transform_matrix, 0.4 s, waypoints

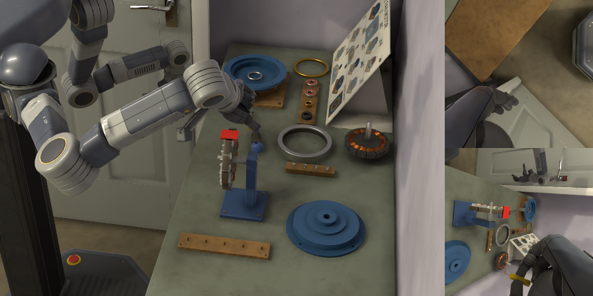R 576 -238 1196, 68 25 -69, -52 82 -22, 0, tips 19 36 106, 19 53 108, 7 46 62, -10 43 56, -22 41 51. L 188 423 743, -71 19 -68, -69 1 73, 96, tips 15 12 123, 21 -106 124, 4 -106 125, -12 -107 122, -28 -104 102. Base. Camera 719 -1451 2082, -14 78 -61, 99 17 0
right matrix: -0.512 -0.524 0.681 0.576 -0.513 0.822 0.247 -0.238 -0.689 -0.223 -0.689 1.196; gripper: 0.000; thumb: 0.019 0.036 0.106; index: 0.019 0.053 0.108; middle: 0.007 0.046 0.062; ring: -0.010 0.043 0.056; little: -0.022 0.041 0.051
left matrix: -0.140 -0.688 -0.712 0.188 -0.982 0.006 0.188 0.423 -0.125 0.726 -0.677 0.743; gripper: 0.096; thumb: 0.015 0.012 0.123; index: 0.021 -0.106 0.124; middle: 0.004 -0.106 0.125; ring: -0.012 -0.107 0.122; little: -0.028 -0.104 0.102
base: 0.000 0.000 0.000

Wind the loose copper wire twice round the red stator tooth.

right matrix: -0.468 -0.491 0.735 0.630 -0.509 0.829 0.231 -0.145 -0.723 -0.266 -0.638 1.237; thumb: 0.019 0.044 0.102; index: 0.020 0.046 0.104; ring: -0.011 0.043 0.056
left matrix: -0.141 -0.688 -0.712 0.188 -0.982 0.007 0.187 0.423 -0.124 0.726 -0.677 0.743
